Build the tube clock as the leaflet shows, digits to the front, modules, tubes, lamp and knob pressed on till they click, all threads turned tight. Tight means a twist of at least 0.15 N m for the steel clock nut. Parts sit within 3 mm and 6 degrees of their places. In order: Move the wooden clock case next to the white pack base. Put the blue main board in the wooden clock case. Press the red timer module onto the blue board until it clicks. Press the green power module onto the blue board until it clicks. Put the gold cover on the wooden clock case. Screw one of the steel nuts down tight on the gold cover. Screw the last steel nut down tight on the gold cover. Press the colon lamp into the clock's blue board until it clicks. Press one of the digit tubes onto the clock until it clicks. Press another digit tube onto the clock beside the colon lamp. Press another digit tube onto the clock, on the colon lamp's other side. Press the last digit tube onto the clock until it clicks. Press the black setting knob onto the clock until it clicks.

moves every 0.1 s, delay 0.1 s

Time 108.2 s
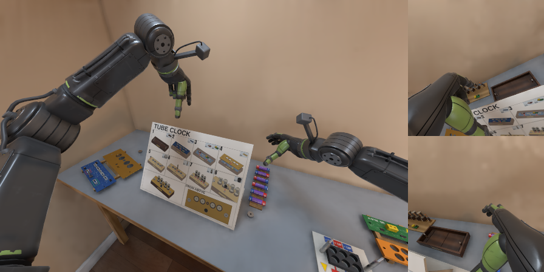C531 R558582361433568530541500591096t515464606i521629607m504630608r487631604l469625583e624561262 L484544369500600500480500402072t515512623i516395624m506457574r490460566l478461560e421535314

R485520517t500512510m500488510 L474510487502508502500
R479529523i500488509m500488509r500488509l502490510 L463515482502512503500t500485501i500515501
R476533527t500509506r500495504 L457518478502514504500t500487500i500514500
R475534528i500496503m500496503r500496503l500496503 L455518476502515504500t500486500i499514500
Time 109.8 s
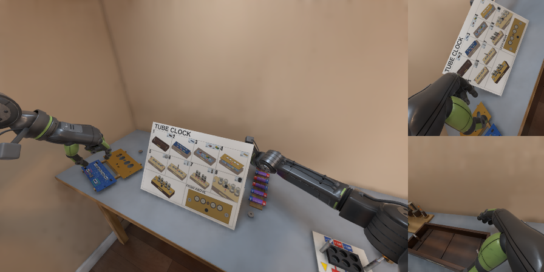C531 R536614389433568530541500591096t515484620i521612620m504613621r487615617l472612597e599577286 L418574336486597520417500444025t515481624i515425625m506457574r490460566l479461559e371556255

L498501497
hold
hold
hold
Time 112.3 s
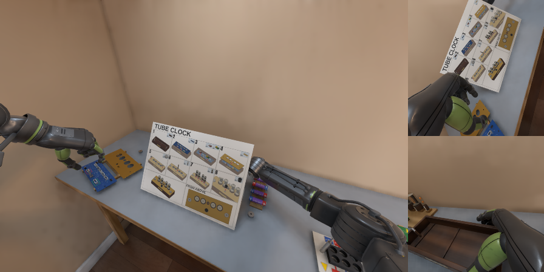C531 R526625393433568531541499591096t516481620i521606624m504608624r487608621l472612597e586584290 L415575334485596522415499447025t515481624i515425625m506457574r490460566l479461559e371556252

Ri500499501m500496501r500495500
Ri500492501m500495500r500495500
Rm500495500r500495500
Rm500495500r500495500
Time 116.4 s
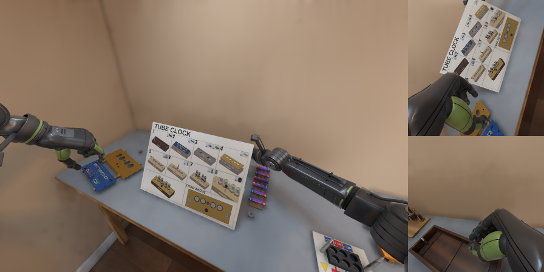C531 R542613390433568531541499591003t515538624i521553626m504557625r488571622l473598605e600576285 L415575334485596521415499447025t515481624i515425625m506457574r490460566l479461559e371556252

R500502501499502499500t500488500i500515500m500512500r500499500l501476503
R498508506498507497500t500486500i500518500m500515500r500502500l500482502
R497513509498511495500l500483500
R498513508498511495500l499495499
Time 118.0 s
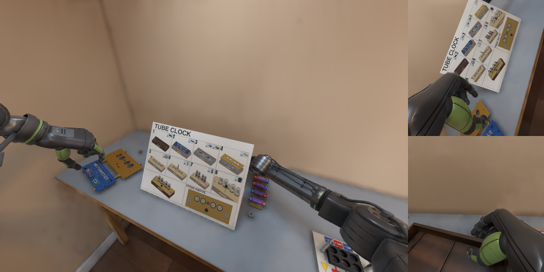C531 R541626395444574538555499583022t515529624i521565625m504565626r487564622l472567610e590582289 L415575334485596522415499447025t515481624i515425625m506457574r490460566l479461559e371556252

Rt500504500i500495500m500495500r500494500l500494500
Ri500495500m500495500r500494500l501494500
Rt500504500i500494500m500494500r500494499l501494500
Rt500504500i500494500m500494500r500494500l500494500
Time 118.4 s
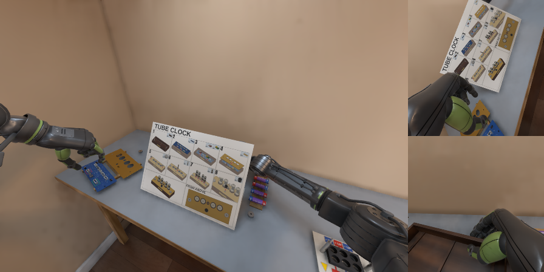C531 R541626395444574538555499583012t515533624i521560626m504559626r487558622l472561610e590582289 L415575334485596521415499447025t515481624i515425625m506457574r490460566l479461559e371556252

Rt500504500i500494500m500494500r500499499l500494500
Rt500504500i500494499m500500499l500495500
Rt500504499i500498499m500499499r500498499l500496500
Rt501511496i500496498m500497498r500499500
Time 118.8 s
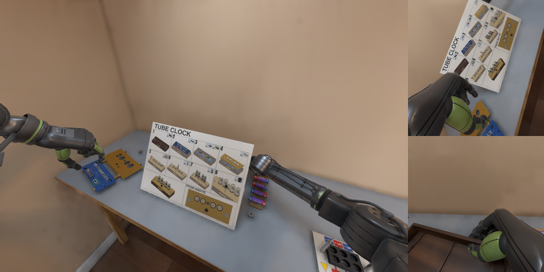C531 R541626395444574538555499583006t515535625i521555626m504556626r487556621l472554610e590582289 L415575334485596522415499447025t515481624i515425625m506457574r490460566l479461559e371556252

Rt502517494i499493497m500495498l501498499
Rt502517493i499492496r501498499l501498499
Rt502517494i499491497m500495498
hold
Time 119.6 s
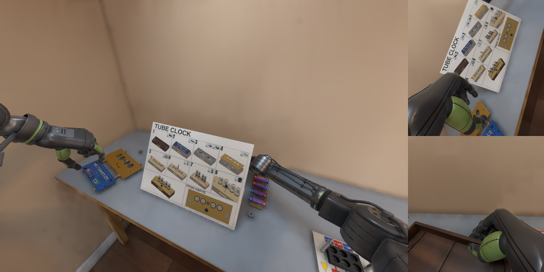C531 R541626395444574538555499583003t515536624i520554626m504554625r488554621l472552609e590582289 L415575334485596521415499447025t515481624i515425625m506457574r490460566l479461559e371556252

R508500505500494500500
R513500509499491500500
R515500511499489500500
R515499512500489500500
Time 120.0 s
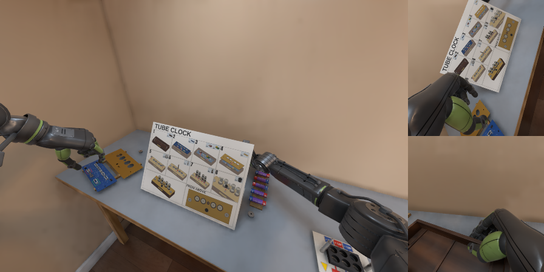C531 R543626398441574531546500589003t516536624i520554626m504553625r488553621l473551609e590580290 L415575334485596522415499447025t515481624i515425625m506457574r490460566l479461559e371556252

R515498511501490499500t500518494r500499500
R511498508501492500500
hold
hold
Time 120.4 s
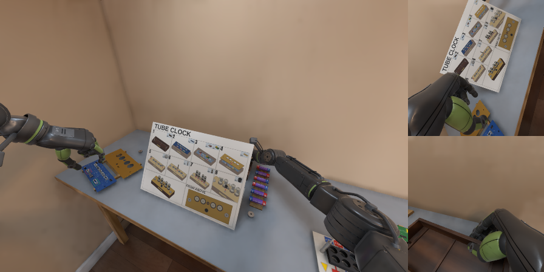C531 R548626402437574523534500594003t516536624i520555626m504554625r488553621l473551609e583580292 L415575334485596521415498447025t515481624i515425625m506457574r490460566l479461559e371556252

hold
Rt499509497i500495498m500498499
Rt500501500i500499500m500499500
Rt500498500i500502500m500502500r500502500l500502500
Rt500496500i500504500m500504500r500504500l500504500
Rt500492499i500510499m500510499r500511500l500512500
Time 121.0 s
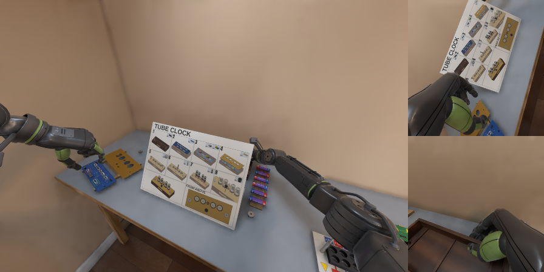C531 R548626402437574524534499594006t516535625i520556626m504554625r488553621l473551609e583581293 L415575334485596522415499447025t515481624i515425625m506457574r490460566l479461559e371556252

Rt499493499m500509500r500510500l500511500
Rt499497500i500506500
Rl500506500
R503497498t500491500i500510500m500511500r500512500l500513500
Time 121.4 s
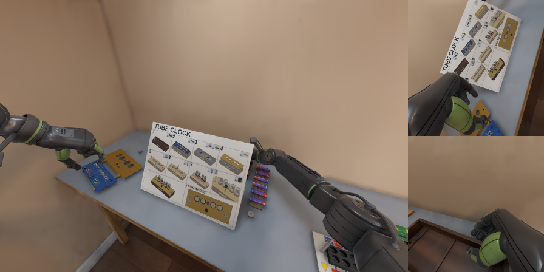C531 R548626402437574524534499594022t516528624i521565625m504564625r488564621l473563609e583581293 L415575334485596522415499447025t515481624i515425625m506457574r490460566l479461559e371556252

R506494497t500479500i500521500m500522500r500523500l498524501
R509489496t500468500i500532500m500531501r500532500l499529497
R511486495t500465497i500534497m500534499r500536498l499529491
R509485493t500471494i501528494m500528496r500523497l501520490e516489496
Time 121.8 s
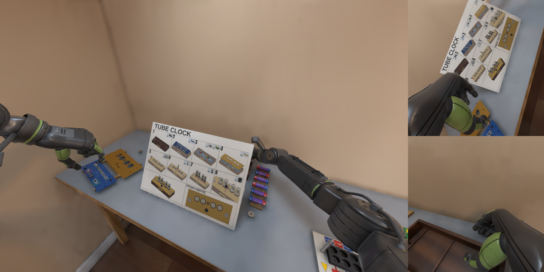C531 R550624401437574524534499594059t515510625i521585626m504584626r488585622l471587610e586580292 L415575334485596521415499447025t515481624i515425625m506457574r490460566l479461559e371556252

R503487492501500499500m500518495r500517496l501514492
R494489492501499498500
R484495492501499497500t500497499i500502499
R477497492502499497500l499504497
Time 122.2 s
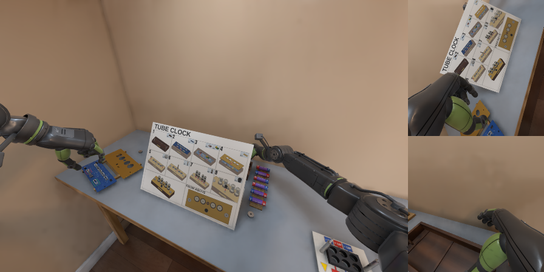C531 R551619398438575524534498594096t515482619i521612620m503612622r488612618l473604602e592575290 L415575334485596522415499447025t515481624i515425625m506457574r490460566l479461559e371556252

R475498492502499498500l499504497
R476499493502500498500
R477499493502500497500l499504497
R482498494l499504497
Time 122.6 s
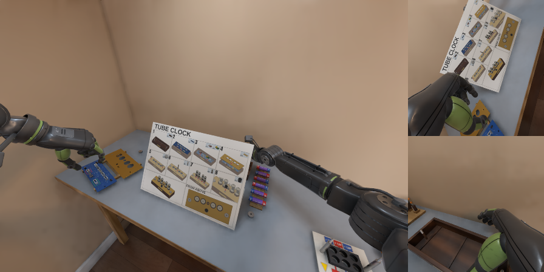C531 R541619396441576526533494594096t515481619i521613620m503613621r488614618l473605602e592574290 L415575334485596521415499447025t515481624i515425625m506457574r490460566l479461559e371556252

R492498497
R499499498501500500500l499504497
Rl499504497
hold
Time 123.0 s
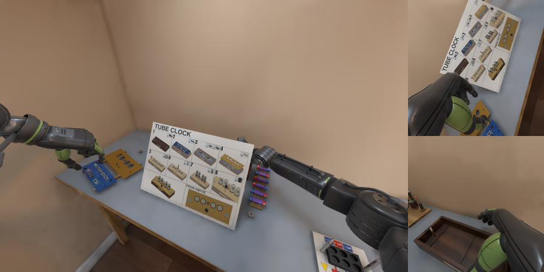C531 R536618394443577527533491594096t515481619i521613620m503613621r488614618l473606601e591574291 L415575334485596521415499447025t515481624i515425625m506457574r490460566l479461559e371556252

Rl499504497
R498502501l499504497
R493510504499499500500l499504497
R490515505l499504497
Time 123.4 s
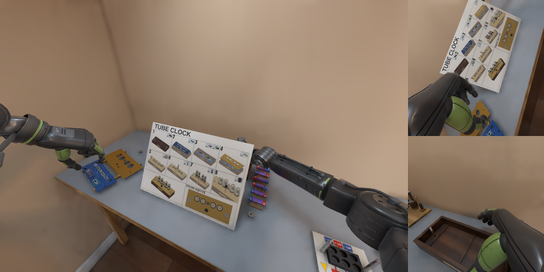C531 R535619395442577527533491594096t515481619i521613620m503613621r488614618l473607600e590574291 L415575334485596522415499447025t515481624i515425625m506457574r490460566l479461559e371556252

R490513504l499504497
R492510503500500501500l499504497
R493509502l499504497
R494508501500500500500l499503498
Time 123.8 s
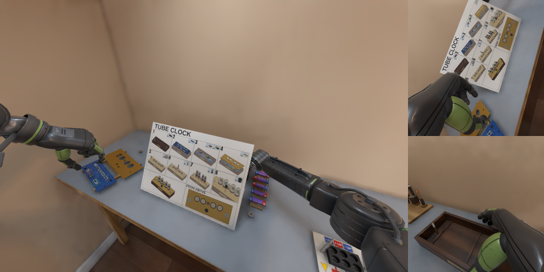C531 R531625397442577526532493595096t515481619i521613620m503613621r488614618l473609599e584577293 L415575334485596521415499447025t515481624i515425625m506457574r490460566l479461559e371556252

Rl499501500
Rl498501499
hold
R500502498t500506503i500495503m501496503r500495503l499501499
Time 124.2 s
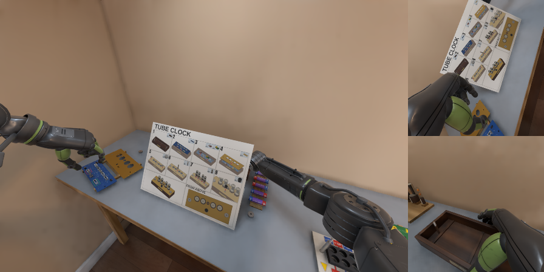C531 R529627398442578526531492595096t515481619i521613620m503613621r488614618l473612597e581578294 L415575334485596522415499447025t515481624i515425625m506457574r490460566l479461559e371556252

hold
Ri500495503m500495503r500495503
Rt500500499i500494502m500494502r500494502
Ri500495502m500494501r500494501
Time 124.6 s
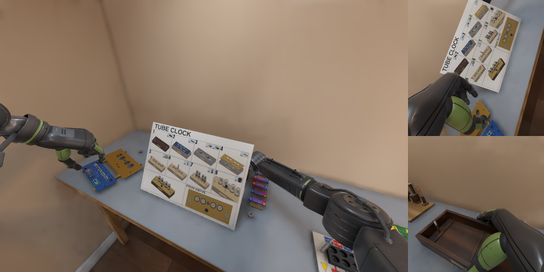C531 R529627398442578526531492595096t516483621i521608623m504609624r488609621l472613595e581578294 L415575334485596522415499447025t515481624i515425625m506457574r490460566l479461559e371556252

Ri500499500m500495501r500495500
Rt499499499m500494500r500495500
Rt499498499m500495500r500495500
Ri500501500m500495500r500495500
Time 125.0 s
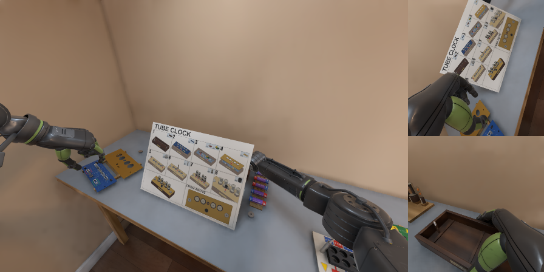C531 R529627398442577526531492595096t516483620i521607624m504603625r488602622l472613595e581578294 L415575334485596521415499447025t515481624i515425625m506457574r490460566l479461559e371556252

Rt500503501i500499500m500499500r500499500l499500500
Rt500506502i500497501m500498500
Rt500507502i500496501
Rr500499500
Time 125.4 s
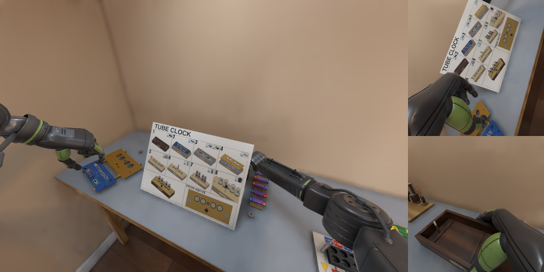C531 R529627398442577526531492595096t515486621i521606624m504602625r488600622l472614595e581578294 L415575334485596522415499447025t515481624i515425625m506457574r490460566l479461559e371556252

Rt500503501i500496501m500496500l500500501
R501500499t500503502m500495501
Rt499504502i499495502r500498500l500499501
Rt499506502
Rt499509502i500495502m500495500
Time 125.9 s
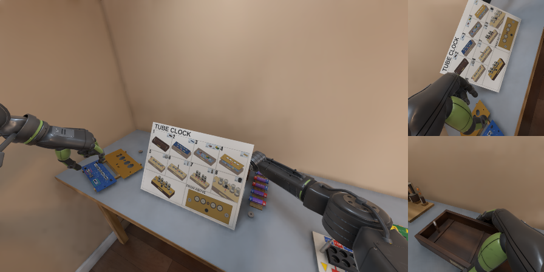C531 R529627398442578526531492595096t516486621i521605624m504601625r488599621l472614595e581578294 L415575334485596522415499447025t515481624i515425625m506457574r490460566l479461559e371556252

Rt498510502i500493502m500494500r500498500
R501499499t497509502i500491503m500493500r500497501l499498501
R501497499
R501494499t496510502i500489503m500492500r500496501l499498502e501495502
R500492499t496512502l500498502e502493500
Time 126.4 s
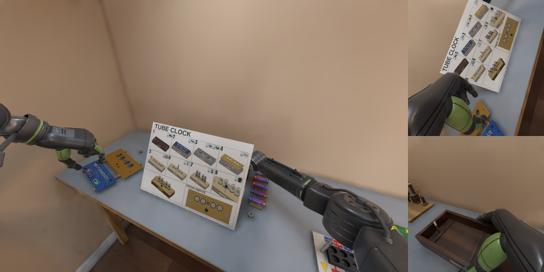C531 R529627398442577525532493595096t517489622i521606624m504601625r488599622l472612596e581578294 L415575334485596521415499447025t515481624i515425625m506457574r490460566l479461559e371556252

R500492498t497515503i500488503m501491500
Rt499517503m501490500l500499501
Rt501518504i500489503l500499501
hold
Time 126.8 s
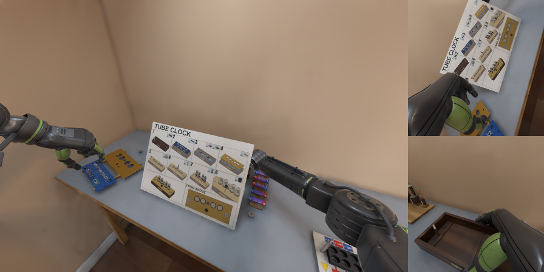C531 R529625397442577525532493595096t513489622i521602625m504599625r487598622l472611598e582576294 L415575334485596521415499447025t515481624i515425625m506457574r490460566l479461559e371556252

R501497499t501521504i499489503l500499500
R501495499t501522503m501489500r500496500l500494504
R502490499
R502486498l500499501
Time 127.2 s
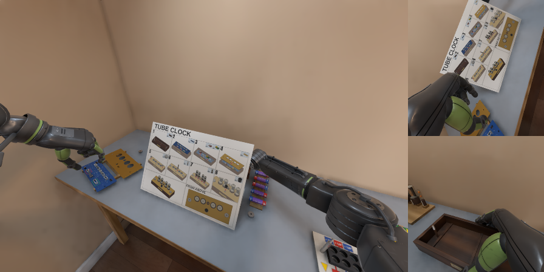C531 R529624398442577525532493595096t514489623i521601626m504599625r487598622l472609599e582576294 L415575334485596522415499447025t515481624i515425625m506457574r490460566l479461559e371556252

R502485497m501487500r501494501l500499500
R502485498i499497500m501485500l500499501
R502484498
R502487498
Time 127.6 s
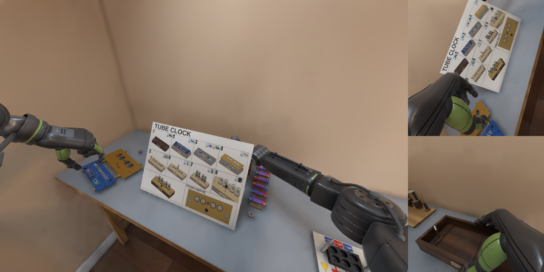C531 R530619397442577525532493595091t516492623i521595627m503602625r487599622l472606601e585573294 L415575334485596521415499447025t515481624i515425625m506457574r490460566l479461559e371556252

Rt498517502m502484500l500497502
hold
Rt496517502i499498501r502493501l500496502
hold
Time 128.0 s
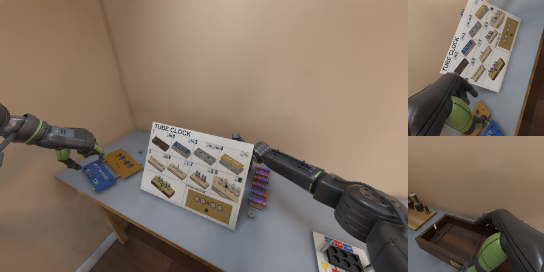C531 R530616397442577525532493595092t517492623i521595627m503602625r487599622l472605602e586572294 L415575334485596521415499447025t515481624i515425625m506457574r490460566l479461559e371556252

R500500498t495517502l499498501
R500505497l499502499
R499509496
R499510496i499500500
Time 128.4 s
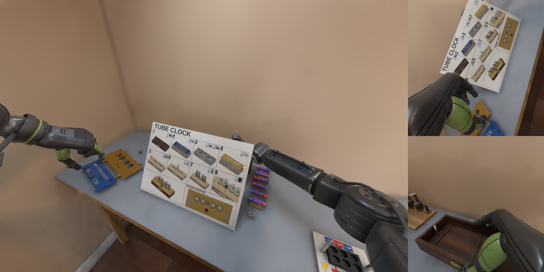C531 R530617397442577525532493595092t515491623i521595627m503601625r487599622l472604602e586573293 L415575334485596521415499447025t515481624i515425625m506457574r490460566l479461559e371556252

R499510496l499498501
R500510496
R500508496t499510502m501491501r501496501l500499501
R500503497t500501500i500499500m500499500r500499500l500501500
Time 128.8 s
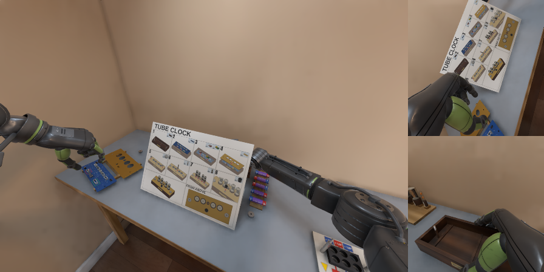C531 R529623396442577525532493595092t514491623i521595627m503601625r487599622l471605602e585576293 L415575334485596521415499447025t515481624i515425625m506457574r490460566l479461559e371556252

Rt500498500i500501500m500502500r500502500l500503498
Rt500496500i500504499m500504500r500504500l501502498
Rt500492498i499512495m500509497r500510498l500508494
Rt501489495i499520490m501510496r500512496l499514488
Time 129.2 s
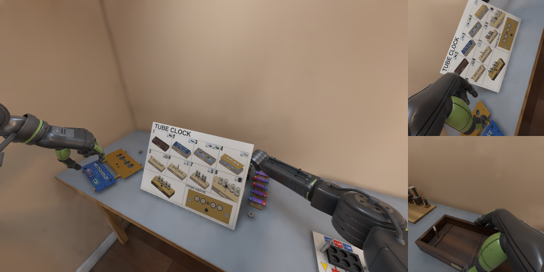C531 R529623396442577526532492595096t514487623i522596627m503603625r487601622l472606601e585577293 L415575334485596522415499447025t515481624i515425625m506457574r490460566l479461559e371556252

Rt501492495i499522487
R501499499t501496497i500512494l500503497
Rt500501500i500500501l500496504
Rl500494505
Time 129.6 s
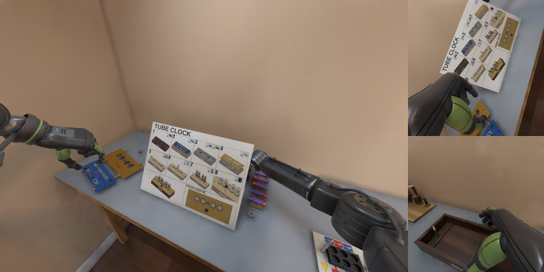C531 R529624395442577525532493595096t515478618i521618616m504613622r487613618l472617592e585577293 L415575334485596521415498447025t515481624i515425625m506457574r490460566l479461559e371556252

Rt500502500i500495503
hold
R504495498e503494500
R510486495
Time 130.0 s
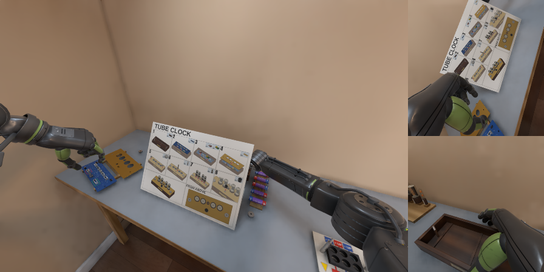C531 R529624395442577525532493595096t515481619i521613620m504613621r487613618l472611597e585577293 L415575334485596522415499447025t515481624i515425625m506457574r490460566l479461559e371556252

R515480493
R516480492
R512483493
R506491496
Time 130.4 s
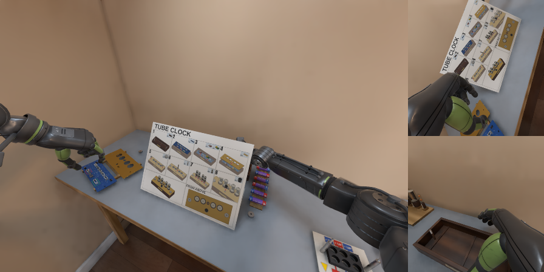C531 R535617393442577526532492595096t515481619i521613620m504613621r487613618l472611597e592572291 L415575334485596522415499447025t515481624i515425625m506457574r490460566l479461559e371556252

hold
hold
hold
R502499502t500509505i500491505m500489504r500489504l500490507
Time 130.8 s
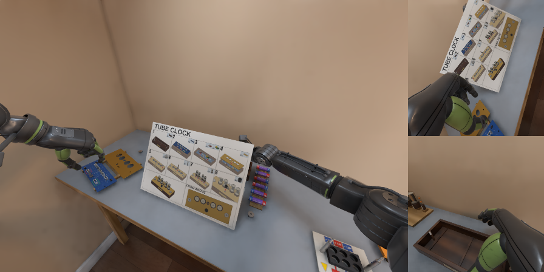C531 R536615393442577525532493595096t515481619i521613620m504613621r487613618l472611597e593571290 L415575334485596521415499447025t515481624i515425625m506457574r490460566l479461559e371556252

R504500505499500501500t500510505i500490505m500488504r500488504
R504501506t500511504i500488504m500489503r500489503l500490506
R504501506499501500500t500511502i500489502m500489501r500488501l500492504
R504500505499501500500t500509501i500488501m500488500r500488500l500492504
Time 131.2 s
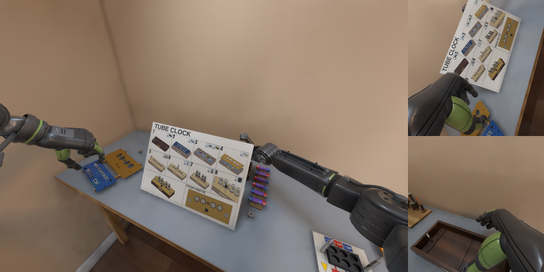C531 R537616395441577525532494595096t515490624i521603625m504602625r487602622l472602604e592572291 L415575334485596521415499447025t515481624i515425625m506457574r490460566l479461559e371556252

R504500505t500504500i500487500m500488500r500489500l500498501
R504501506499500501500t500505500i500488500m500488500r500489500l500499501
R504501506t500511500i500489500m500488500r500488500l501490503
R504500506499501500500t500512500i500488500m500488500r500488500l500488502
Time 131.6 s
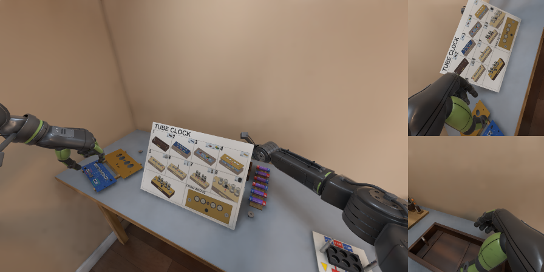C531 R538617398441577524532496595075t515498624i521588625m504588625r487589622l472595607e588572292 L415575334485596522415499447025t515481624i515425625m506457574r490460566l479461559e371556252

R504500506499501500500t500511500i500488500m500488500r500488500
R504500506t500510500i500488500m500489500r500489500l500488500
R505501505499501501500t500510500i500495500m500495500r500494500l500488500
R504500506t500510500i500496500m500496500r500496500l500494500
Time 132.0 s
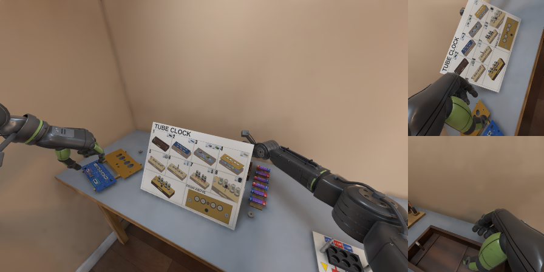C531 R540617401441577523533497594047t515512625i521573625m504574625r487574622l473582609e584573294 L415575334485596522415499447025t515481624i515425625m506457574r490460566l479461559e371556252

R504500505499500500500t500499500m500499500l500495500
R502500502t500505499i500494499m500496499
R502499500t500504500i500499500m500499500
hold
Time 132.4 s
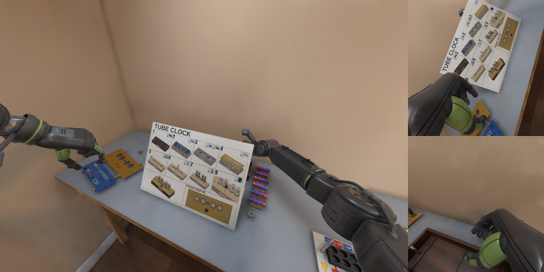C531 R541618403441577522533499594037t515518625i521569625m504570625r487570622l473573609e580574295 L415575334485596521415499447025t515481624i515425625m506457574r490460566l479461559e371556252

Rt500504500i500499500m500499500
Rt500502500i500501500m500501500
hold
Rm500501500
hold
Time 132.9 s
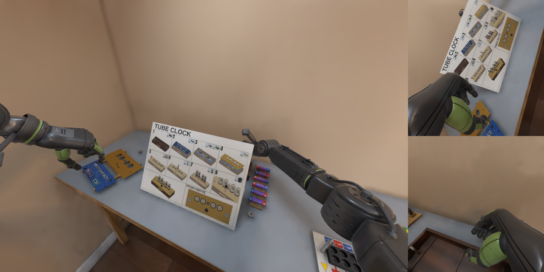C531 R541618403441577522533499594030t515524624i521569625m504570625r487570622l473572609e580574295 L415575334485596521415499447025t515481624i515425625m506457574r490460566l479461559e371556252

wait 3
R495507500
R489514502500501501500
R488515502
R491512502500500500500
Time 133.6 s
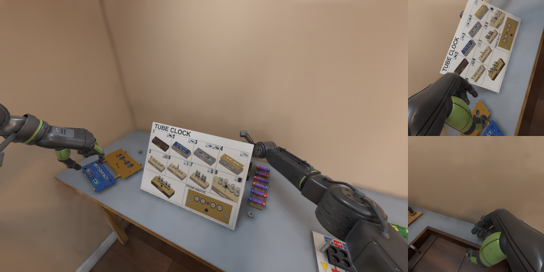C531 R539621404440577522534499594030t515524624i521569625m504570625r487570622l473572609e577576296 L415575334485596522415499447025t515481624i515425625m506457574r490460566l479461559e371556252

R492510502
R493509502
R496505500
R499501499
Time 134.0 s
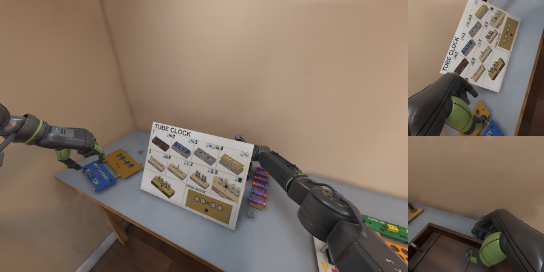C531 R535627405440577522534500594030t515524624i521569625m504570625r487570622l473572609e568578297 L415575334485596521415498447025t515481624i515425625m506457574r490460566l479461559e371556252

hold
Rt500505500i500495500m500495500r500495500l500495500
hold
Rt500505500i500495500r500495500l500495500
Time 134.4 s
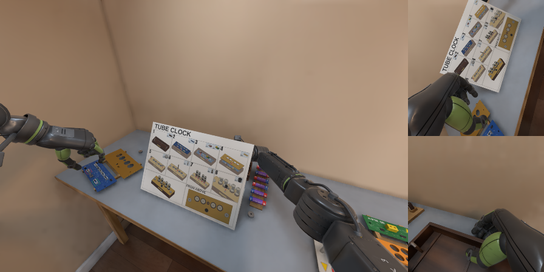C531 R534627405440577522534499594029t515525624i521568625m504569625r488569622l473571609e567578297 L415575334485596522415499447025t515481624i515425625m506457574r490460566l479461559e371556252

Rt500505500i500495500m500495500r500494500l500495500
Ri500495500m500495500l500495500
Rt500504500i500495500m500495500r500494500l500495500
Rt500504500i500495500m500495500r500494500l500495500
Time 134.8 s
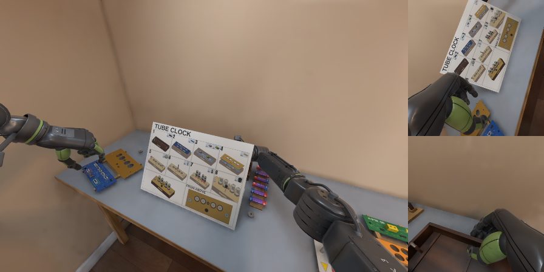C531 R535627405440577522534499594016t515531624i521562625m504562625r488563622l473564609e567578297 L415575334485596522415499447025t515481624i515425625m506457574r490460566l479461559e371556252

Rt500505500i500495500m500495500r500494500l500495500
Rt499505500i500495500m500495500r500494500l500495500
Rt499505500i500497500m500495500r500494500l500495500
Rt500501499m500500499r500494500l500494500
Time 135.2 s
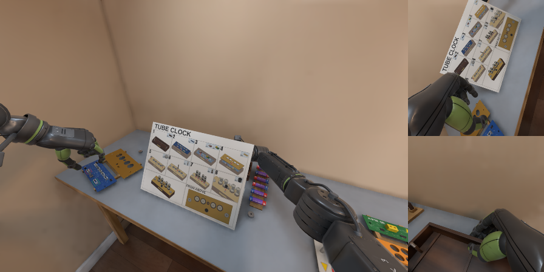C531 R535627405440577522534499594006t515536625i521557626m504557625r488556622l473558609e567578297 L415575334485596522415499447025t515481624i515425625m506457574r490460566l479461559e371556252

Rt501511496i500493497m500498498r500497499
Rt502522491i499487495m500495497r500496498
Rt504530487i499485493m500493497r500496498
Rt503528487
